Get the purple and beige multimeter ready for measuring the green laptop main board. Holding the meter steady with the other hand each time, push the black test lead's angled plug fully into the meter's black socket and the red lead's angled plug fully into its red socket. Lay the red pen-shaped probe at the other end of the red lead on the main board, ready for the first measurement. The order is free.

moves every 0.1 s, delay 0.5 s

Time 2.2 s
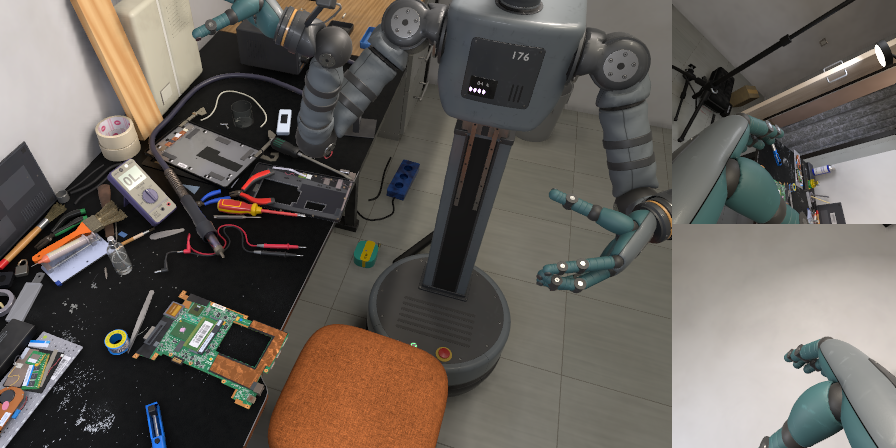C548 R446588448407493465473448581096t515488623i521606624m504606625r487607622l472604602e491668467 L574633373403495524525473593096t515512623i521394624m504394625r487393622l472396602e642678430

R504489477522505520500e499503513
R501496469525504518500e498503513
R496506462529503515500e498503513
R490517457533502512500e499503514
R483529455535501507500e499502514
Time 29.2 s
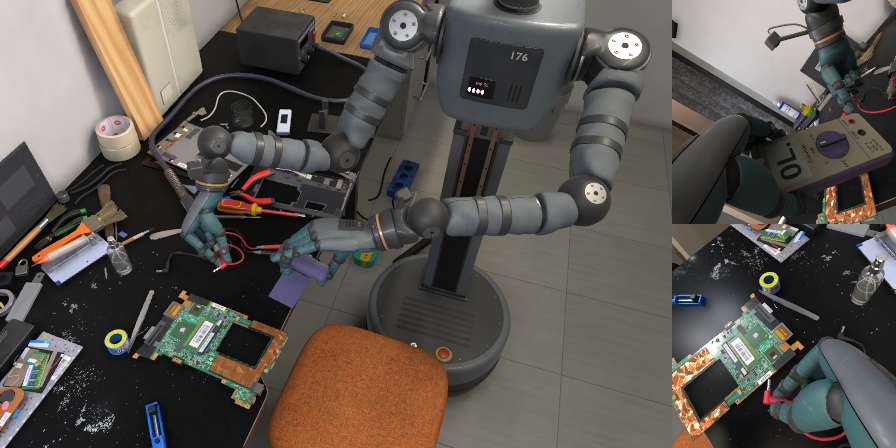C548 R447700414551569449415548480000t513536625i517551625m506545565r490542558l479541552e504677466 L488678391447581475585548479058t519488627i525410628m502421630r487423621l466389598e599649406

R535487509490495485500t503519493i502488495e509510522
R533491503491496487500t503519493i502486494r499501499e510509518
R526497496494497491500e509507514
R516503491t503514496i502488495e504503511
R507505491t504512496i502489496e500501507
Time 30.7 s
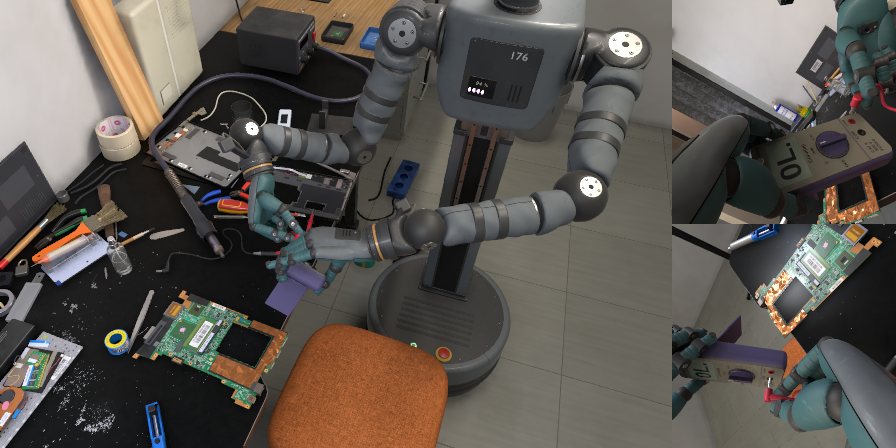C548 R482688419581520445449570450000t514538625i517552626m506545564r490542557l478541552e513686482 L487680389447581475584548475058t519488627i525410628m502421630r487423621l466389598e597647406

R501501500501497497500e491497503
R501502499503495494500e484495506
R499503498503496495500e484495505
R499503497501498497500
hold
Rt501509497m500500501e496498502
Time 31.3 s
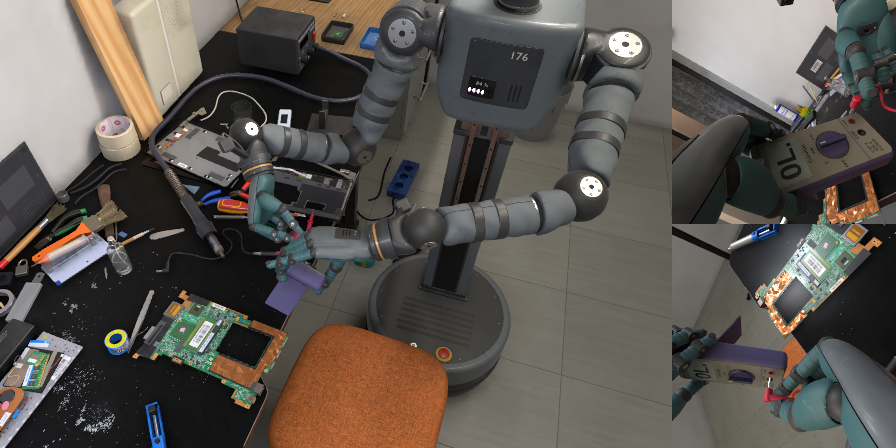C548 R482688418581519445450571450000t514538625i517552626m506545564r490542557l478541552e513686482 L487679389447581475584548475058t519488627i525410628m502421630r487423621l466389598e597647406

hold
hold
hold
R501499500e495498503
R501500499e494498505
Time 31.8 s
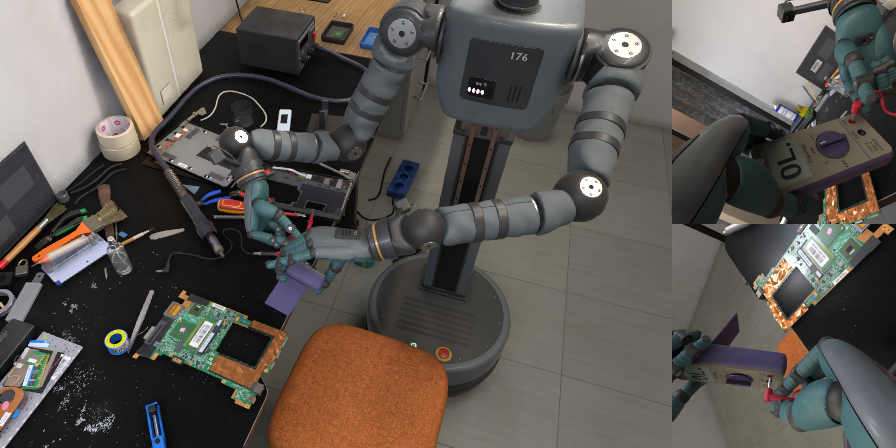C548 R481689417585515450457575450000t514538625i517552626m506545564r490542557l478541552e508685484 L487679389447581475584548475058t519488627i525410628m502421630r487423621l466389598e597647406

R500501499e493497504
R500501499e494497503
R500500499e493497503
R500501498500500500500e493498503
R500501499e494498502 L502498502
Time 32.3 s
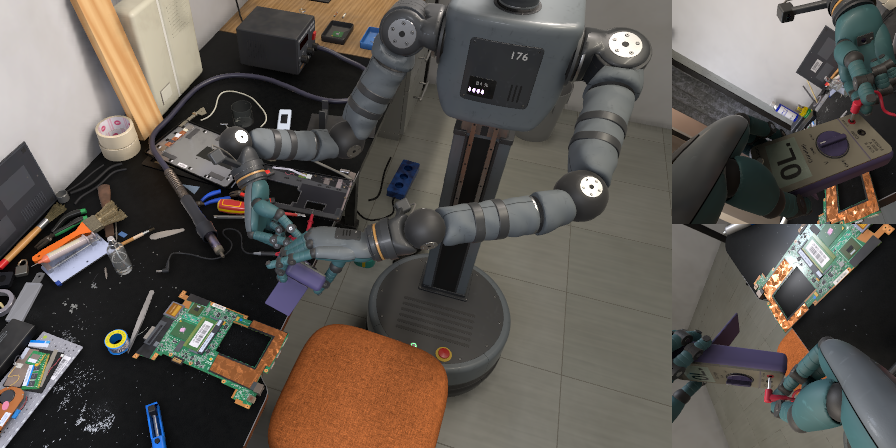C548 R481689417585515450457575450000t513538625i517551626m506545565r490542557l478541552e507684486 L487679389447581475584548475058t519488627i525410628m502421630r487423621l466389598e597647406

R500501499e495498500
R500501499
R500500499
hold
hold
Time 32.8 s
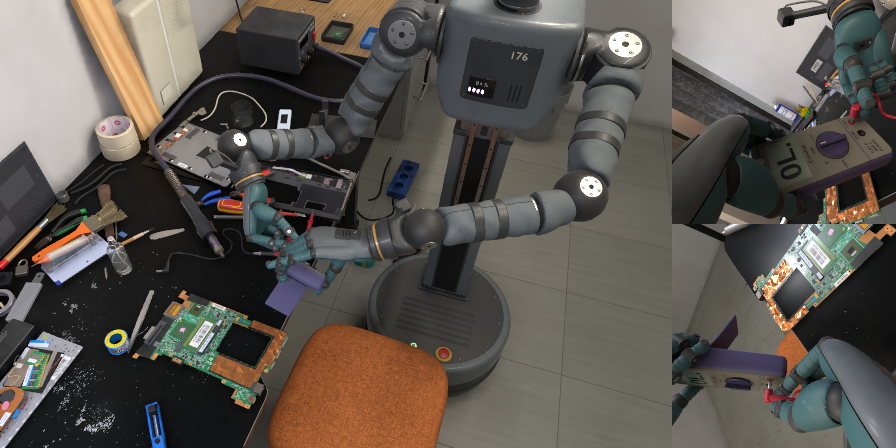C548 R481690416585515450457576450000t513538625i517551625m506545565r490542557l478541552e504683489 L487679389447581475584548475058t519488627i525410628m502421630r487423621l466389598e597647406

L502499503500501500500
hold
hold
R501500500500501501500t502511497i502491497l501500500
R501501499500502502500t502512497i502489496m500500499r500501499
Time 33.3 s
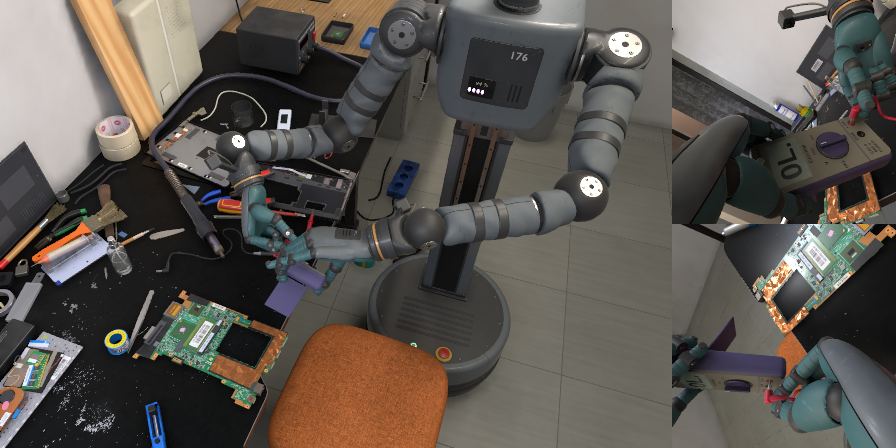C548 R480691415585515450457575450000t513538625i517550625m506545565r490542557l478541552e503683489 L487679388447581474584548475058t519488627i525410628m502421630r487423621l466389598e597647406

R501501498499502502500t503514496i502488495l501500499
R500500498t503515495m500500498l500500499
R500501498t504517494i502488495
R500501498r500500499
R500500499t504515495
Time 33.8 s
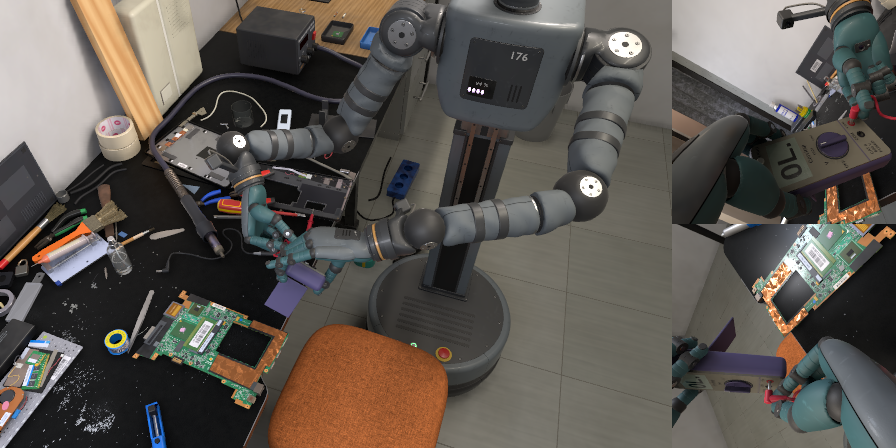C548 R480691415585516449456575451000t513538625i517550625m506545565r490542557l478541552e504683489 L487680388447581474584548475058t518488627i525410628m502421630r487423621l466389598e597647406

Ri502487494
hold
hold
Ri500490495
Rt505514495
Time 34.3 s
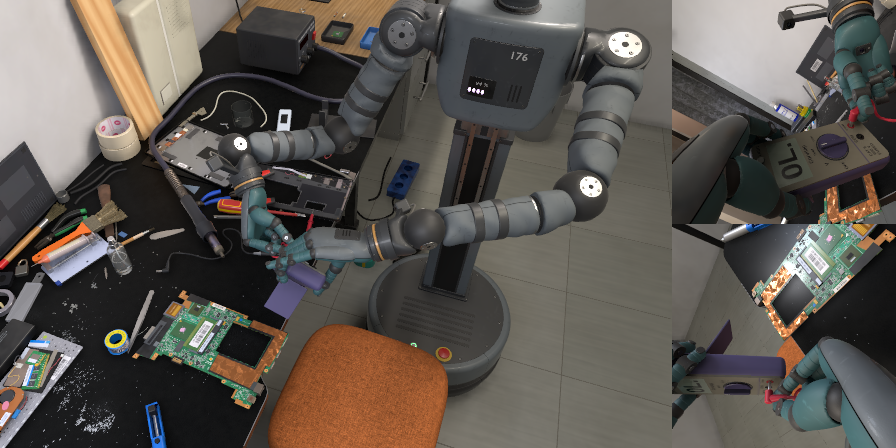C548 R479692414584517448455574451000t512540624i517549625m506545563r490543556l478541551e504684489 L487680388447581474584548475058t518488627i525410628m502421630r487424621l466389598e597647406

Rt505510497i499493497
R501498501t504493501i497508502m500499504r500499504l501499503
Rt504472502i497529503m500499509
R500498502t504468501i497539501m500500508r500498508l501498507
R498498504t501472499i497538498m500500506
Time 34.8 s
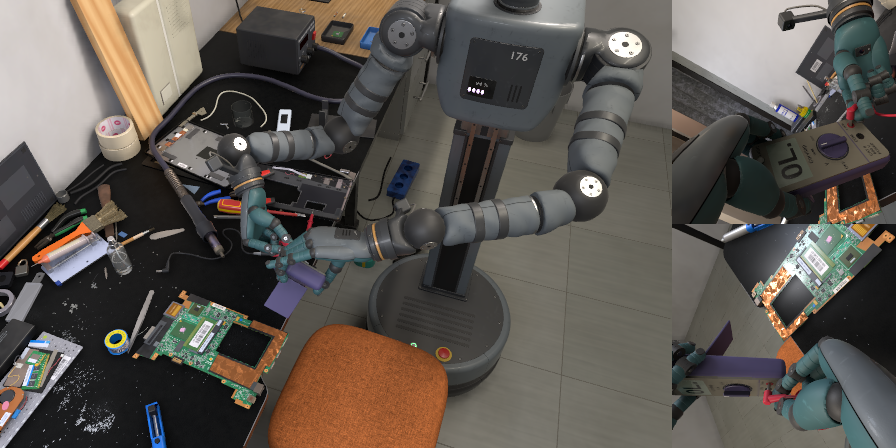C548 R479692414584517448455574451000t511542624i520547624m506545563r490543556l478541551e504683489 L487679388447581474584548475057t518488627i525410628m502421630r487424621l466389598e597647406

R497498504i497528495m500500504r500499505
R496498505i498519496l500500502
R495498506i500505499
R493498506i501494502 L503498501
R492497505i501491503
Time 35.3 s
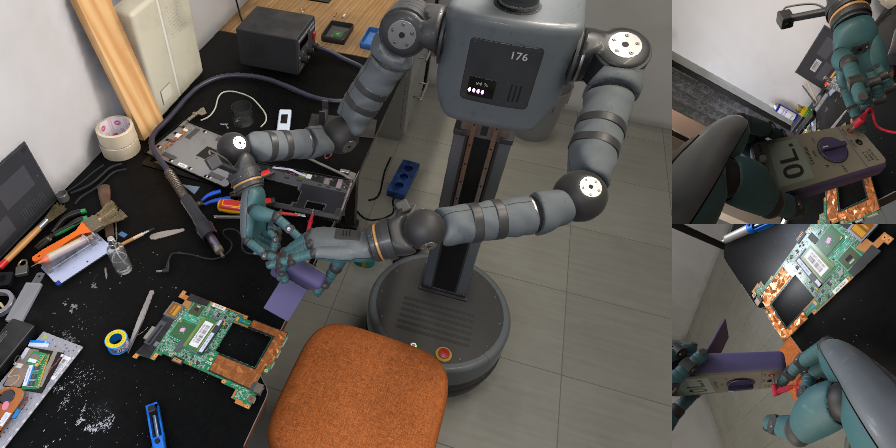C548 R479691414584517448455574451030t515515626i516576627m506544571r490541563l479539557e504683489 L487680388447581474584547475057t516488627i526410628m502421629r487426620l466389598e597647406

R493498504499500501500
R495499502496499503500i500497501
R497500499494498504500
R498500498493498504500i500499500
R498500499493498504500
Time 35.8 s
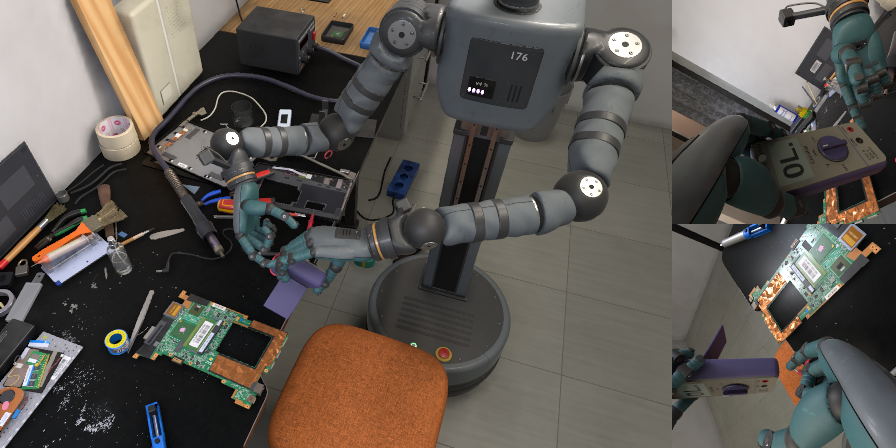C548 R475691417584517448455574451048t515505624i515593624m506543574r490540566l478539560e501682490 L487679389447581475584548475057t517487627i526409628m502421629r487427620l466389598e597647406

R498501499493498504500
R498500499493498504500
R498500499493498503500
R497501499493498503500
R497500498493498504500
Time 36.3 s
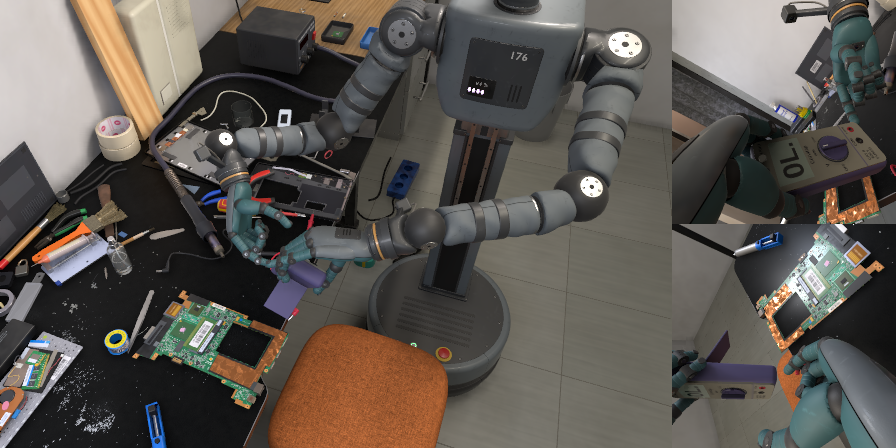C548 R472691417584517449452567443046t515505624i515589625m506543574r490540566l478539560e500681489 L487679389447581475584548475057t517487627i526409628m502421629r487427620l466389598e598647406

R498500498493498504500
R498500499493498504500
R498500499494498503500
hold
hold
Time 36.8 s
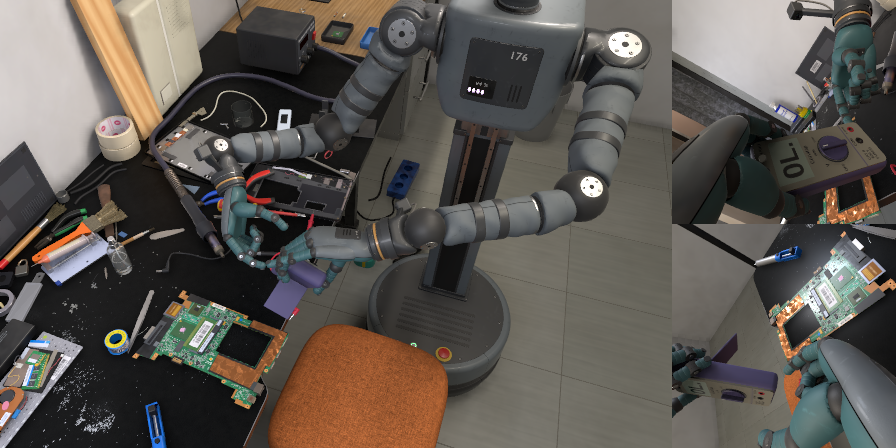C548 R470692416585515450451555433046t515505624i515588625m506543574r490540566l478539560e500681488 L487679389447581475584548475057t517487627i526409628m502421629r487427620l466389598e598647406

hold
Rt500506500i500495500 L514486498
R502499501500500502500t500512500i500490500 L527474493
R501499503503499507500t500513500i500488500 L535471490
R499500505507498512500t500511500i500488500 L536475490
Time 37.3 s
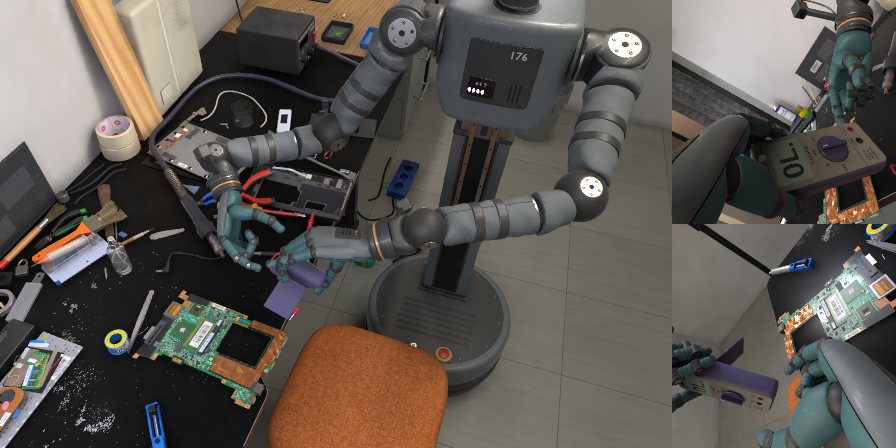C548 R468692415586515452451546426046t515505624i515588625m506543574r490540566l478539560e499680487 L487679389447581475584548475057t517487627i526409628m502421629r487427620l466389598e598647406

R496501507508498515500t500509500i500488500 L537480489
R496502507508498515500t500508500i500489500 L538483489e533492494
R499502504508497515500t500508500i500494500 L539484489e533492496
R503502500508497515500t501500500i500497499 L538484489e531495499
R507504495507498515500t501504499i501492498m500500499r500500499l501500499 L532486490e524496500
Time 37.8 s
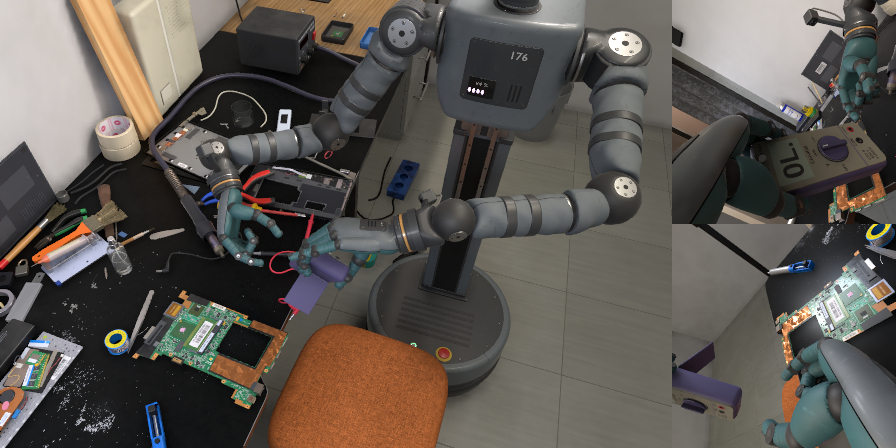C548 R468692416585522453448545427029t515517624i515577626m506543574r490540566l478539560e499680487 L498670385447581475584548475057t517487627i526409628m502421629r487427620l466389598e607644401

R510506490507498515500t500502500i500498500m500501500r500500501l501500500 L525490493
R512507488508498515500t500503500i500498500m500500499r501500500 L514494497
R512507488508498515500t501507499i501494499m500500498r500500498l500500498
R512507488508497515500t500499500i500501500m500500501r499500500l500500501
R512507488507497515500t500503499i500498499m500500501r499500500l500501500
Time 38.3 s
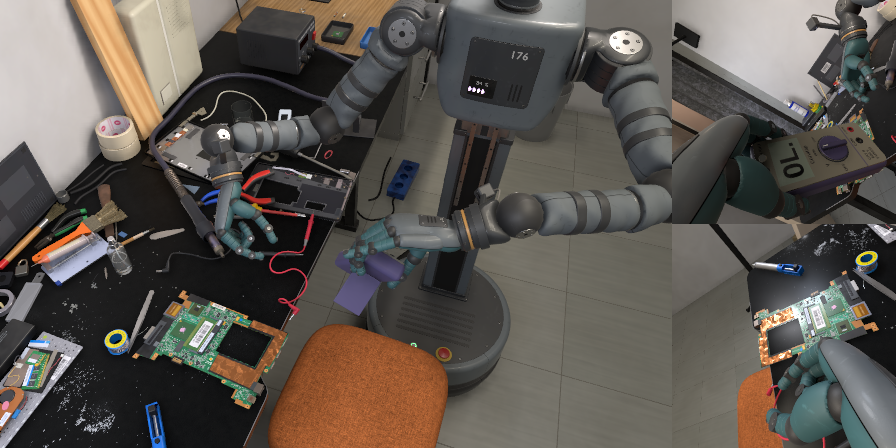C548 R467695417577552463439540431014t515526624i515565625m506543574r490540566l478539560e496679491 L518661379447581475584548475057t517487627i526409628m502421629r487427620l466389598e626640399

R512507488507498515500t499498501i499505501r500500501l500500501
R513507488507498515500
R513507488508498515500
R513507488508498515500
R512508488507498514500
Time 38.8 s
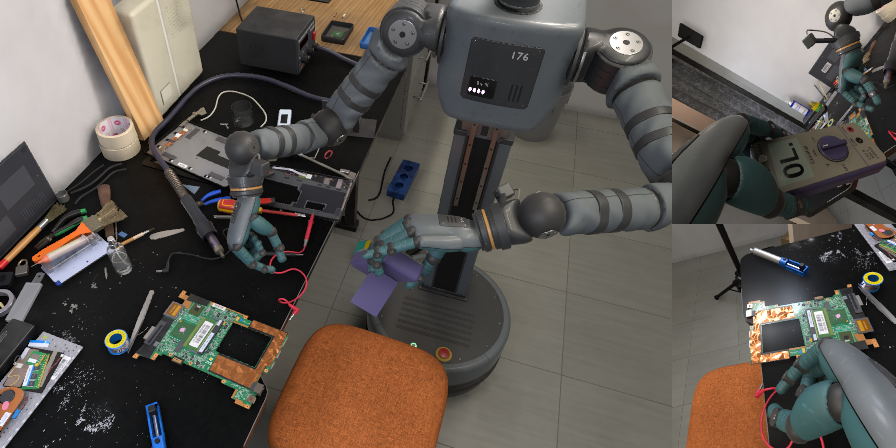C548 R472700411560577476432531433007t516531624i516561625m506544573r490540565l479539559e498680490 L523659377447581475584548474057t517487627i526409628m502421629r487427620l466389598e631639399

R511507490506498513500
R508504494504498508500
hold
R501499501500500500500
hold
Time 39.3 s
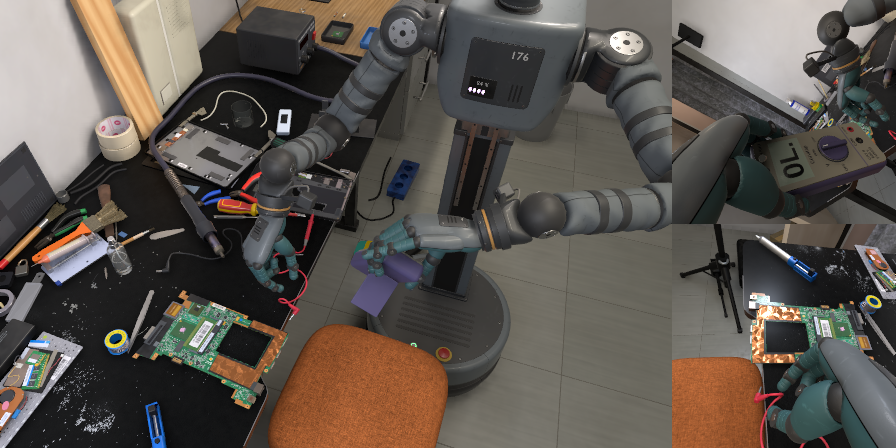C548 R478705405536593489428520434009t515529624i515564625m506544574r490540566l479539559e499680486 L523659377447581475584548475057t517487627i526409628m502421629r487427620l466389598e631639399

hold
hold
L501500500
hold
hold
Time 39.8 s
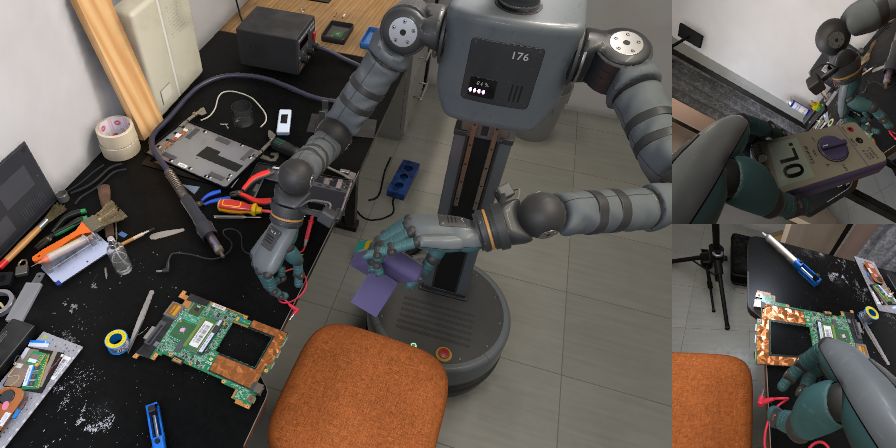C548 R480707403527596495427516434009t515529624i515564625m506544574r490540566l479539559e499680483 L523659377447581475584548475057t517487627i526409628m502421629r487427620l466389598e631639399

hold
R501504501498495503500
R502508500497489506500
R502509501496486507500
R501509501496487506500
R501511500496488506500
R501513500497490505500
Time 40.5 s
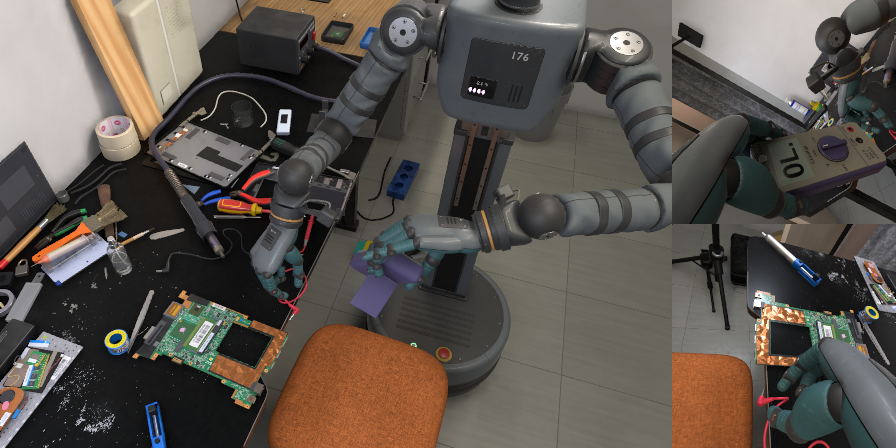C548 R480707403527596495427517434009t515529624i515564625m506544574r490540566l479539559e499680483 L523659377447581475584548475057t517487627i526409628m502421629r487427620l466389598e631639399

R502514501498494503500
R502513501
R501511501
R501507501
R501503501
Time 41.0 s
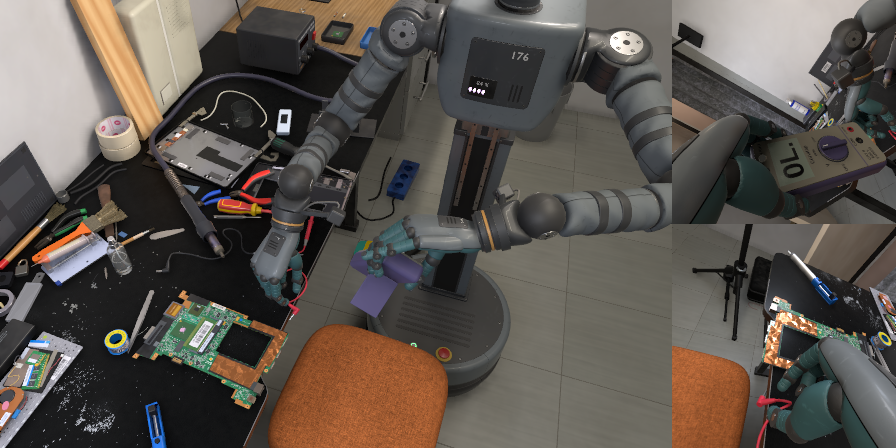C548 R479712402517598493443504418009t515530624i515564625m506544574r490540566l479539559e499680490 L523659377447581475584548475057t517487627i526409628m502421629r487427620l466389598e631639399

hold
hold
hold
R501499500
hold
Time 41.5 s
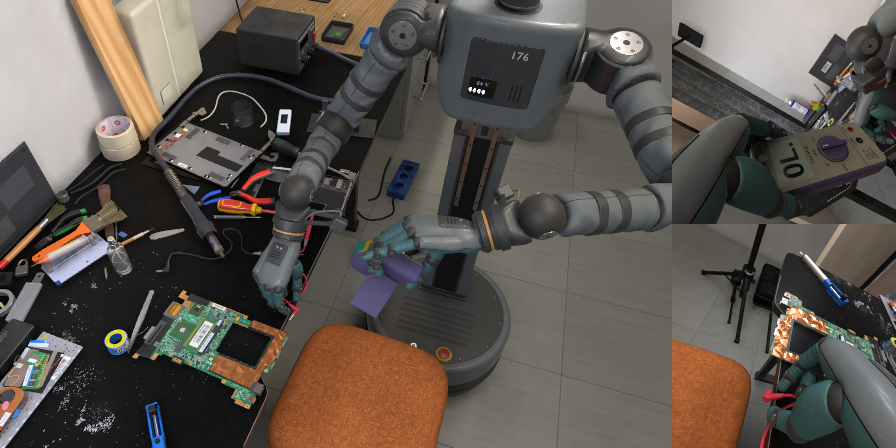C548 R479719402515599492447501415009t515530624i515564625m506544574r490540566l479539559e500681492 L523659377447581475584548475057t517487627i526409628m502421629r487427620l466389598e631639399

Rt500504500i500497500
Rt500505500i500496500
Rt500505500i500496500
Rt500505500i500495500
Rt500504500i501495500
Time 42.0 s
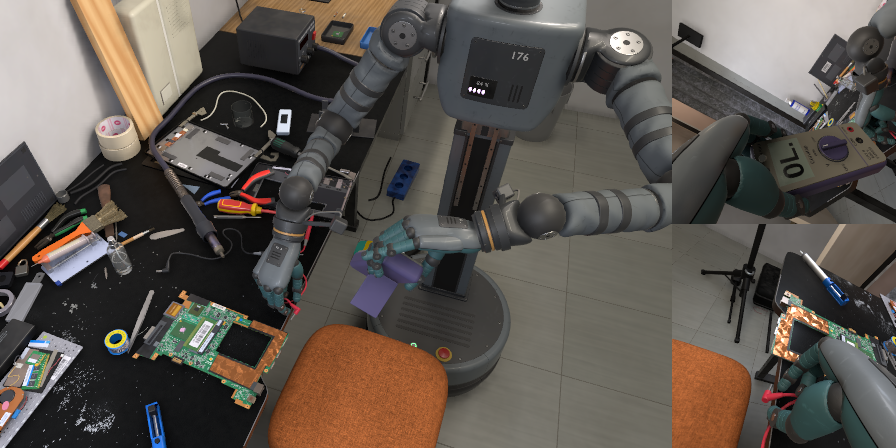C548 R479719402515599492447501415009t515530624i515564625m506544574r490540566l479539559e500681492 L523659377447581475584548475057t517487627i526409628m502421629r487427620l466389598e631639399

Rt500504500i501495500
Rt500505500i501495500
Rt500503499i500497499
Rt501508497i501492497m500500498r500500498l500500498
Rt501512495i502488495m500500497r500500497l501500497
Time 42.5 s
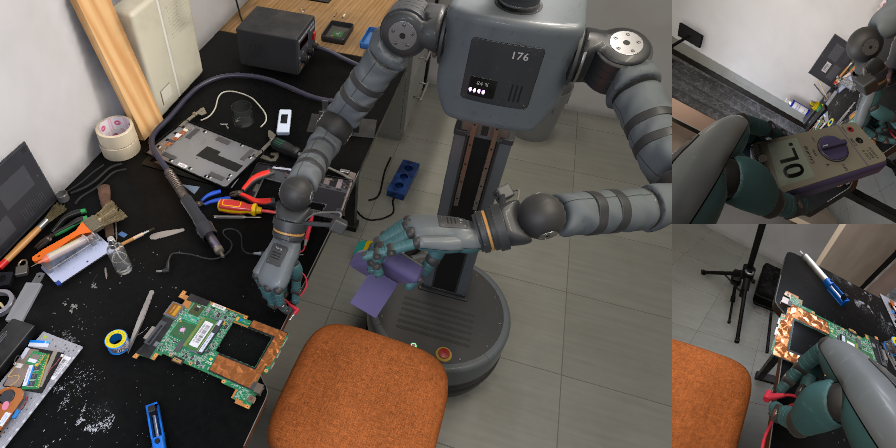C548 R479719402515599492447501415002t515535624i516559625m506544574r490540566l479539559e500681492 L523659377447581475584548475057t517487627i526409628m502421629r487427620l466389598e631639399

Rt501513495i502488495m500500497
Rt501513495i502487495m500500497r500500497l501501497
Rt501512496i502488496m500500497r500500497
Rt501508498i501493498m500500497l500500498
Rt501506498i501494498m500500497r500500497l500500498
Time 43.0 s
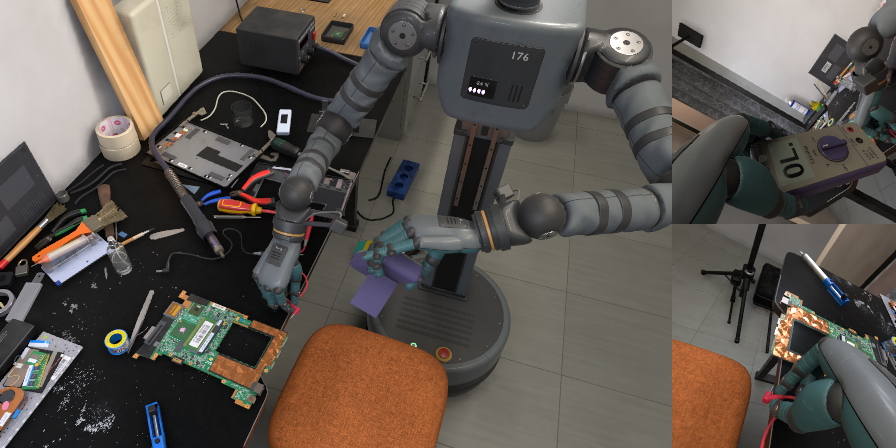C548 R479719402515599492447501415000t515538625i516556626m506544574r490540565l479539559e500681492 L523659377447581475584548475057t517487627i526409628m502421629r487427620l466389598e631639399

Rm500500497r500501498
Rm500500497l500501499
R501496501499501500500l500501499
R499485503498502500500r500501499
R496478507495504501500
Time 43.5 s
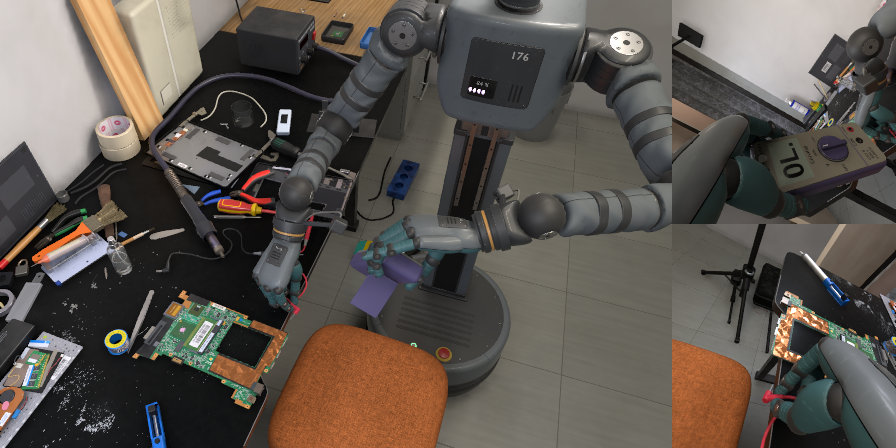C548 R479719402515599492447501415000t515538624i516555625m506544569r490540561l479540555e500681492 L523659377447581475584548475057t517487627i526409628m502421629r487427620l466389598e631639399

R490485512491508502500
R484496516488512503500
R482500517487512503500r499501500
R483500517487512503500
R483500516487513503500
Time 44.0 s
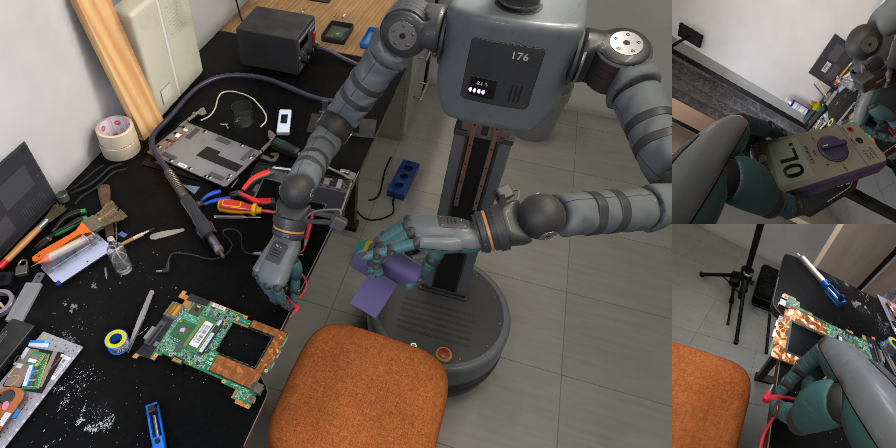C548 R479717403515598490446500416000t515538624i516555625m507544565r490541558l478541553e500681493 L523659377447581475584548475057t517487627i526409628m502421629r487427620l466389598e631639399

R484502515487512504500
R488507512489510503500
R493512509492508502500
R498512505495505502500
R501509502497503501500
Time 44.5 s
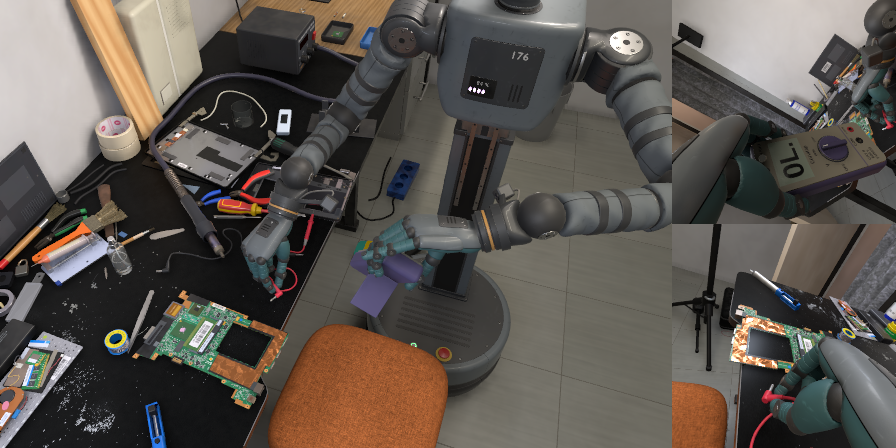C548 R470713409507594468431481430000t515538624i516555625m507544565r490542558l478541552e506683505 L523659377447581475584548475057t517487627i526409628m502421629r487427620l466389598e631639399

hold
hold
hold
hold
R501499500
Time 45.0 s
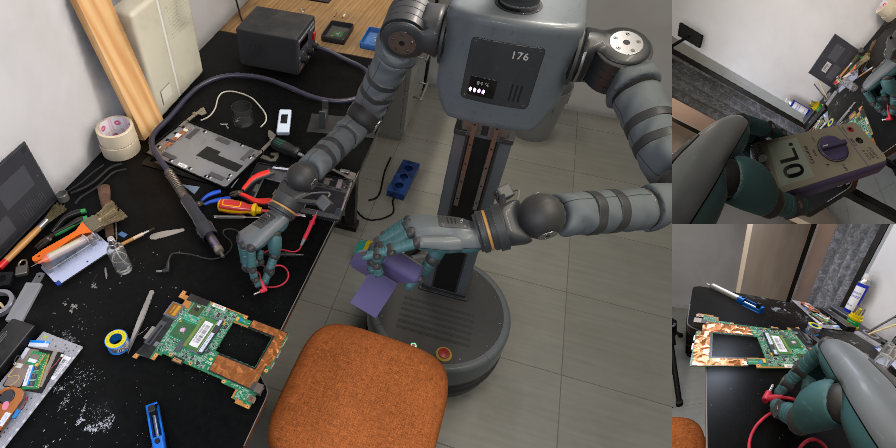C548 R464717414496587451422466447000t515538624i516555625m507544565r490542558l478541552e518687509 L523659377447581475584548475057t517487627i526409628m502421629r487427620l466389598e631639399

R500499500
R500499500
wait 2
Rt501505499i501496499
Rt500501500i500499500
Rt500499500i500501500
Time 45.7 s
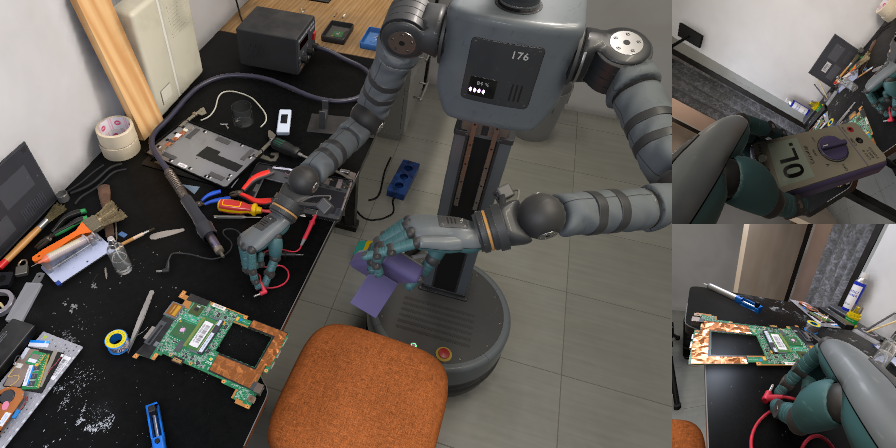C548 R464718414495586450421466449000t515538624i516555625m507544565r490542558l478541552e519687509 L523659377447581475584548475057t517487627i526409628m502421629r487427620l466389598e631639399

Rt500499500i500501500
Rt500498500i500502500
Rt500498500i499503500
Rt500493500i499507500m500500502r500500502l500500502
Rt500494500m500499505r500500503l500500503
Rm500500504r500498506l500499503
